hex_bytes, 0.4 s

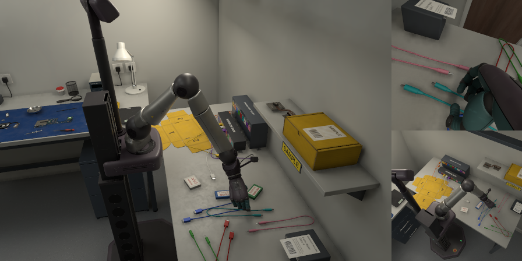R 192 937 880, 34 94 0, -2 1 -100, 10, tips 17 29 106, 18 65 108, 6 43 74, -10 40 66, -21 39 59. Base. Camera 1819, -2 53 85, 100 4 0

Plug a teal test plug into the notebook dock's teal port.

81C8968158087E3804E58800800800800800800800800800800800800800800800800800800
